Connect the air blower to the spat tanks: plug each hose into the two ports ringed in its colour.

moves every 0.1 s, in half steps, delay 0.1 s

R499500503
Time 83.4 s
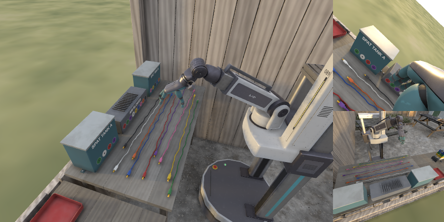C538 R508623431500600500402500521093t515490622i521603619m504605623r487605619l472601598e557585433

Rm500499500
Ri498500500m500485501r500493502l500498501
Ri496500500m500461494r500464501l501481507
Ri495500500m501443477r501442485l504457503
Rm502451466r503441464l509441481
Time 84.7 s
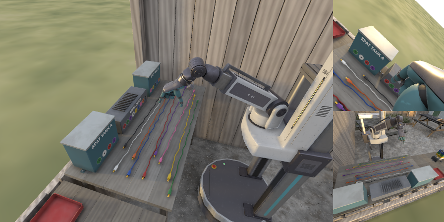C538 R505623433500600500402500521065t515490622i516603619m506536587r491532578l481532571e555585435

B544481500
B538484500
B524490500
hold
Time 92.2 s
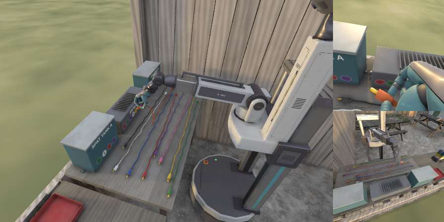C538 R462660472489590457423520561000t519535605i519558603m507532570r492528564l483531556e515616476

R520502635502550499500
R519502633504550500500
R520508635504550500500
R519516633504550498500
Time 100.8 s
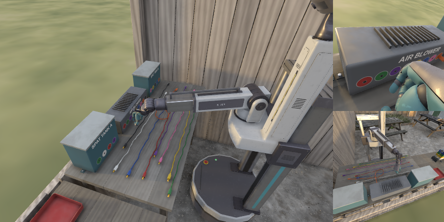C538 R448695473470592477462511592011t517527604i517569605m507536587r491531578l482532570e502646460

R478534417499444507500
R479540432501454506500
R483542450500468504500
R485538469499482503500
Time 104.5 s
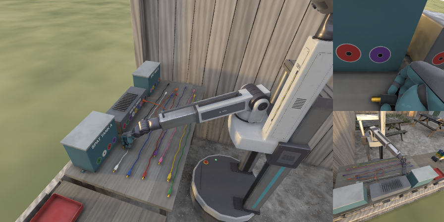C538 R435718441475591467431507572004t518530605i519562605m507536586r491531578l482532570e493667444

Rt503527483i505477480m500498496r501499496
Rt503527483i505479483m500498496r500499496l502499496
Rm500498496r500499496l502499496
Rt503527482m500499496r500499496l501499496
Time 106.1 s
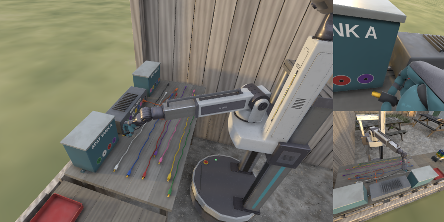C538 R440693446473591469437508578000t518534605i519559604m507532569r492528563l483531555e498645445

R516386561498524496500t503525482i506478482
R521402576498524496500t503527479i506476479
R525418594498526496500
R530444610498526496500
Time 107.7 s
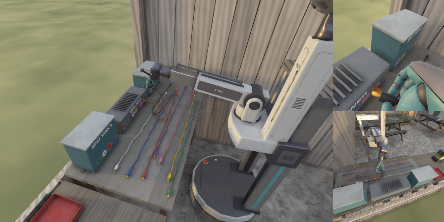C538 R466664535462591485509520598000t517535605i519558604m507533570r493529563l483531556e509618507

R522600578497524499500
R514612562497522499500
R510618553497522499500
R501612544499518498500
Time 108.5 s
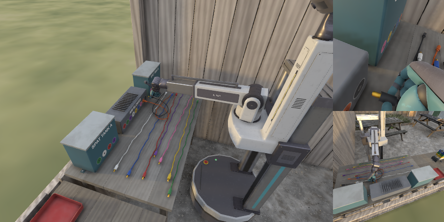C538 R470704560460591492534524591000t517535605i519558604m507533570r493529563l483531556e505651526

R493510503t504526480
Rt503522484i505479483m500500499
R500500500t502518488i504483487m500499498r499500498l500500499
Rt501514491i503486491
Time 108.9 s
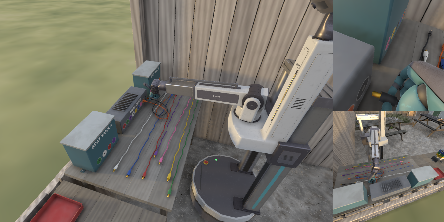C538 R468708561460591492534523591000t518535605i519558604m507533570r493529563l483531556e504654527

R500500500t501513492m500500499
Ri503486491m500500501r500500499l501500501
R498500496
hold
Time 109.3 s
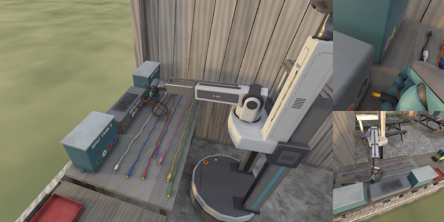C538 R469708561460591492534523591000t518534605i519559604m507532568r492528562l483531555e504654527

hold
hold
Rm500501501r499501500l500500502
hold
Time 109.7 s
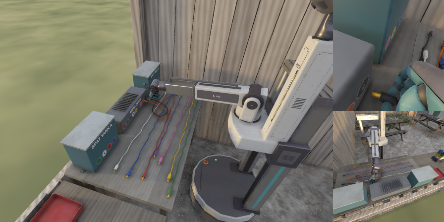C538 R468708561460591492534523591000t518534605i519559604m507532569r492528562l483531555e504654527

hold
hold
R495500504499500498500
R489502510498500496500
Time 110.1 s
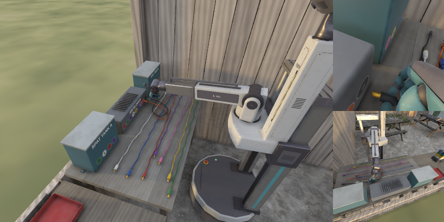C538 R468708561460591492534523591000t518534605i519559604m507533570r492529564l483531556e504654527

R487502510498500496500
R486502509498500496500
R492500506
hold
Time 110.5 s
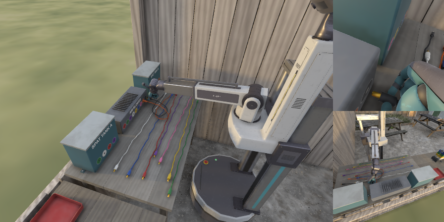C538 R466708563462592491535524591000t518534605i519559604m507533570r492529564l483531556e500654529

hold
hold
R498500501
R496500502499500498500
R494500501
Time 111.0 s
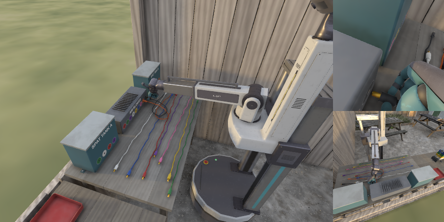C538 R466708563462592491535524591000t518534605i519559604m507533570r492529564l483531556e500654529

R494500501
R492500502
R491500504
R490500502
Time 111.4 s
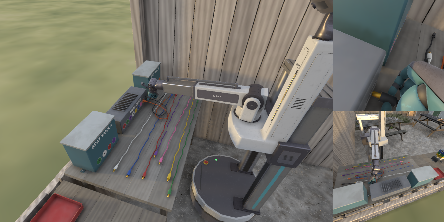C538 R465708563463592490535524591000t518534605i519559604m507533570r492529564l483531556e498654530

R489500501
R488498499t501516490i504484488r500500499l501500501
Rt502519488i504482486
R493500499t503521486i505480484
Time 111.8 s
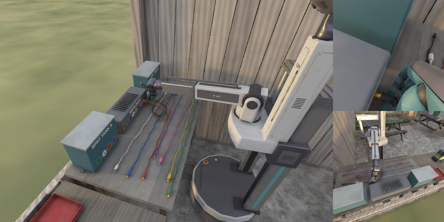C538 R463708564463592490535524591000t517534605i519559604m507533570r492529564l483531556e497654530

Rt503524484i505478482
Rt504526481i506477479
R488500499501500502500t504527480i506476478
R482500500503500505500
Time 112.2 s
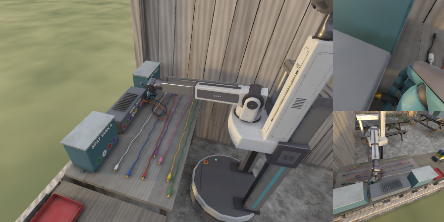C538 R463708564463592490535524590000t517535605i519558603m507533570r492529564l483531556e496654530

R473500499503498505500i506476479
R471500498
R470502497
hold
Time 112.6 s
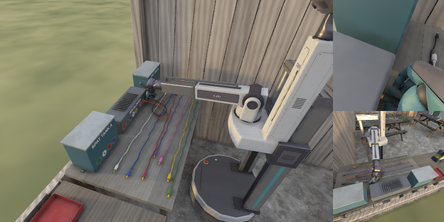C538 R460708564460591491535524591000t513536605i519558603m507533570r492529564l483531556e495654530

R483504497t509526480i506476481
R486502498
R491502500
R497502499
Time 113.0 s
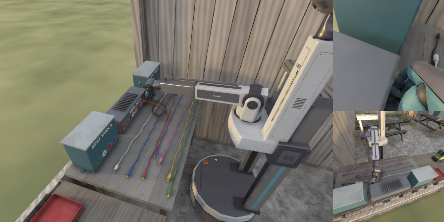C538 R459708564460591492535524591000t513536604i519559603m507533570r492529564l483531556e494654530

R501502497
hold
hold
R497500499t506522484i505480485
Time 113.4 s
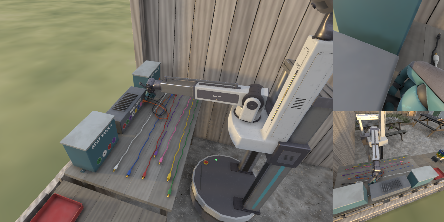C538 R460708564460591491534524591000t514536605i519559603m507533570r492529564l483531556e495654530

R498500501t502509495i501491495r500500499
Rt500499500i500501500r500500499l499500500
R500498500r499500500l500500499
R504496498t501499499r499500500l501500500
R508490498t501499499i500500499r500500501l501500500
R516478497500504500500t501497500i500501500r501500500
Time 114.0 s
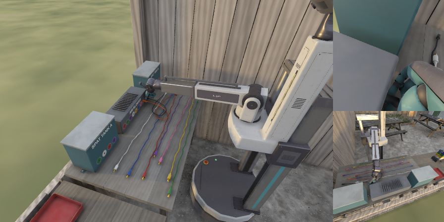C538 R460707564460591491534523591000t513534605i519561604m507533570r492529564l482531556e495654530

R525466497500512500500t501493500i499505501m500500503r500500503l500499504
R537458503503526501500t502493501i499507502m500501510r500499505l500500505
R545456512504540500500t502496499i499505501m499502511r499501509l500501509
R555464527504552500500t502499499m499502510l500501505
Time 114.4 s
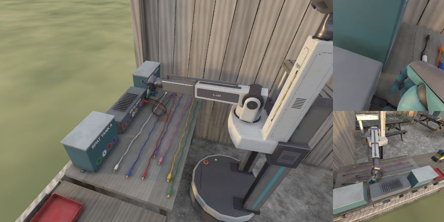C538 R465701564459591496542523588007t515528605i518566605m507533574r492528567l482530559e498648529

R559476541504558500500m500501503l500501508
R560484547505560497500m500501503r500501503
R558492548505562497500m500501503r500501503l500501502
R558500548505562497500r500501502l500501502
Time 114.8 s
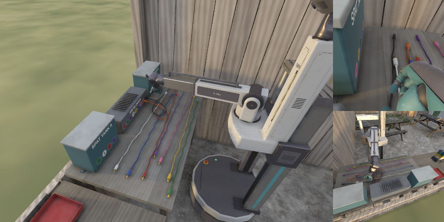C538 R477695572461591515573520565010t517527604i518568605m507534583r491530575l482531567e500644531

R561508549505562496500m500501503l500501502
R561520549505564496500m500501502r500501501
R559530550505562496500l500500502
R548536546504554494500
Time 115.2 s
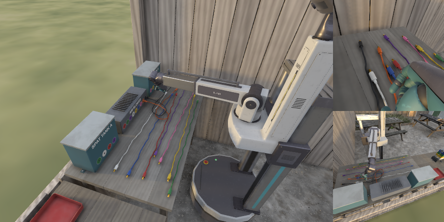C538 R491696582474591533595517527010t517527604i518568605m506536586r491531578l482532569e499646541

R540540543502546495500
R527540534501530497500
R516536525501516497500
R506522513
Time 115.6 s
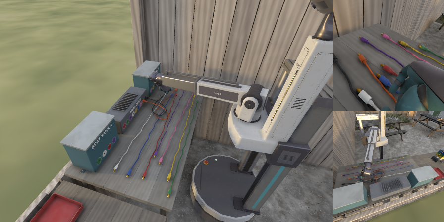C538 R500704591488590541599515496010t517527604i518568605m506536587r491532578l482532570e498654554

R500508504500502500500
hold
hold
R501506515
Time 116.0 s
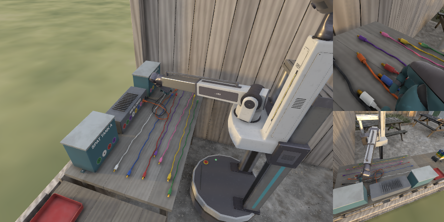C538 R501707592490590541599514493010t517527604i518568605m506536587r491532578l482532570e497656556

R502514528
R502526537
R501536535
R502540528
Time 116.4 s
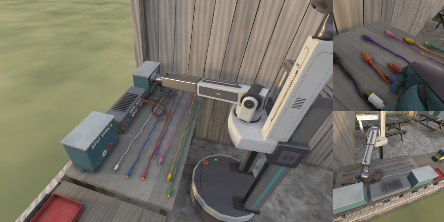C538 R501711598490591541599514493010t517527604i518568605m506536587r491532578l482532570e497659560

R501536515500502500500
R501528506
R501520502
hold
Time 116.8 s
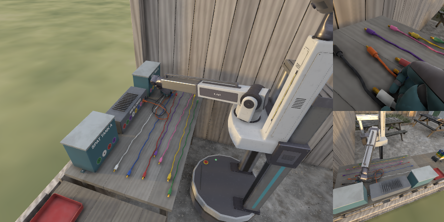C538 R502718601491591541599514492010t517527604i518568604m506536587r491532578l482532570e497665564

hold
R497504499i499502502
hold
Rt500502500i499501502
Rt500505500i500497501
R496506500
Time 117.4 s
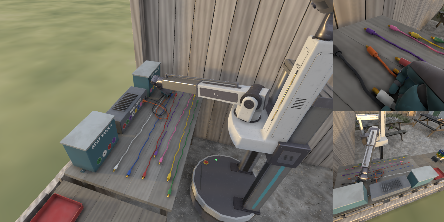C538 R502718601491591541599514492009t517528604i518566604m506536587r491532578l482532570e497666564

Rt500504500i500496501
Ri500496501
Rt501502500i500499501
Rt501503500i500502501
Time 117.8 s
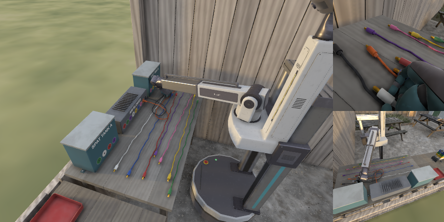C538 R502718601491591541599514492002t517531604i518561604m506536587r491532578l482532570e497666564

Rt501504498i501496498
Rt502514492i503486492m500499497r500499496l501500498
Rt503523486i505478484m500498496l501499496
R500500500t503526483i505477482m500498496r500499496l502499496
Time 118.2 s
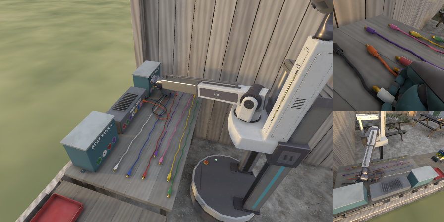C538 R501718601490591541599514492000t518533603i519559602m507535585r491531577l482532569e497667564

R500488500m500498496r500499496l502499496
R499472498500498500500t504527482i505479484m500498496r500499496l502500496
R501448493500490500500t504525483i504480485m500499496r500499496l501499496
R502428486500480500500t504521486i504483488m500499496r500499496l501499496
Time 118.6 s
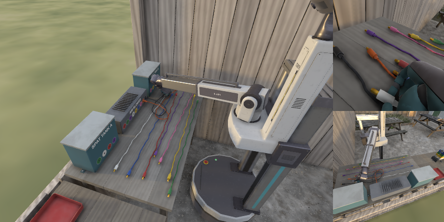C538 R501714601490591541599514493000t517534605i519558602m507533580r492530572l484531563e497664564

R504406476500468500500t503517489i503486491m500499496r500499496l500499496
R506390466500456500500t502513491i502489493m500499496r500499496l500500497
R509382458498446501500m500499496r500499496l500500498
R510382451498440501500t502516489i502485491m500500496r500500496l500501499
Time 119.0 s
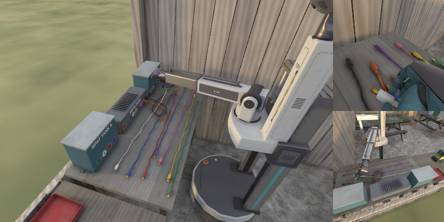C538 R502697596481591538598515514000t517534605i520559603m507532576r492529568l484530559e504648555

R509388440500438500500t503518488i501483488r500500496l500501499
R505398431500438500500t504520486i502481486m500501498
R500414416499440498500t505522483i503479483m500501498r500500497
R495434401497440499500t505525481i505478481
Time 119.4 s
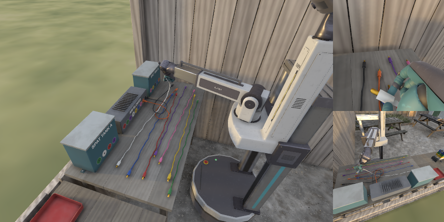C538 R504671581465591523580515559000t516535605i519559603m507532571r492529565l483531556e519627539

R491458387498438501500t505526480i505477480
R484480382498440501500
R471494379497444499500
R459500380497448499500
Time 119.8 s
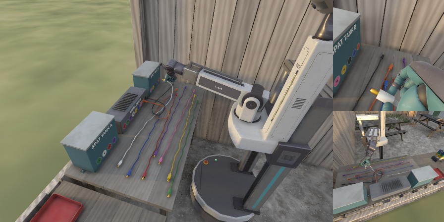C538 R501663557459591506547516587000t516535605i519558603m507533570r492529564l483531556e531619519

R444502387497462499500
R431504391498478501500
R418510397498490501500
R412518402
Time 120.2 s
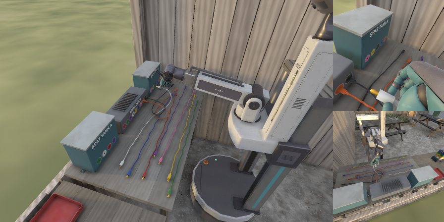C538 R489664533460591496525516595000t516535605i519558603m507533570r492529564l483531556e529619501

R415538414
R417560424
R425582436
R432598446
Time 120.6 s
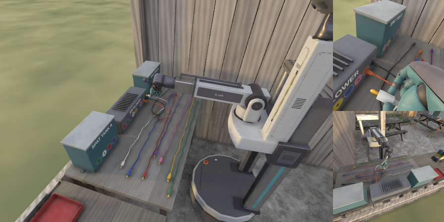C538 R472673515460592495525516596000t516535605i519558603m507533570r492529564l483531556e514625486

R438608458
R443608467
R447600477
R456584486
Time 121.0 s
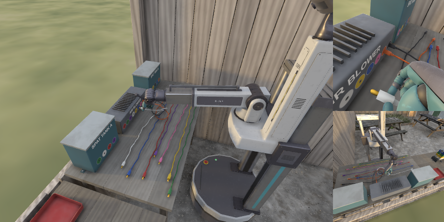C538 R459695506460592495525516596000t516535605i519558603m507533570r492529564l483531556e501643479

R464562495
R474542501
R486522502
R495508503t506522484i505480484m500500499l501500500
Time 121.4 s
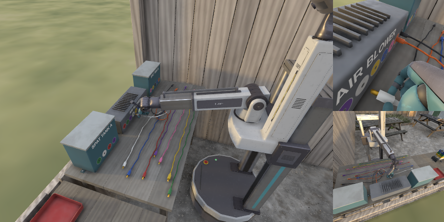C538 R452707505460591495525516595000t516535605i519558603m507533570r492529564l483531556e493655477

Rt505518488i503483488m500499498r500500497l500500499
Rt505513492i503487492
Rt503512492m500500499r500500498
Rt503512492i503487492m500500501l501500501
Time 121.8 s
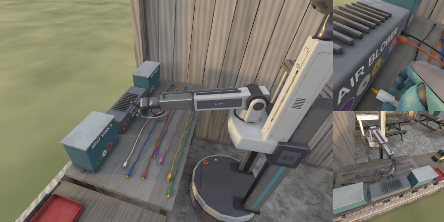C538 R451708505460591495525516595000t518535605i519559604m507532568r492528562l483531555e492655477

hold
R500500504
hold
hold
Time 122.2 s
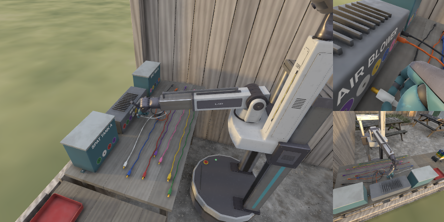C538 R451707505460591495525516595000t518534605i519559604m507532569r492528562l483531555e492655477

hold
hold
R496500502
R493502503498498501500
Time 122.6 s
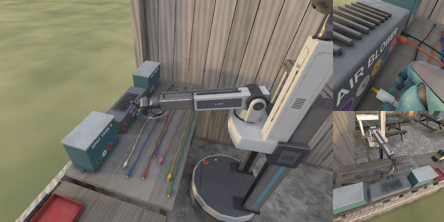C538 R451708505460591495525516595000t518534605i519559604m507532569r492528562l483531555e492655477

R489502505
R489502505499498503500
R488502503
R491502504t501512493r499500500l501500502
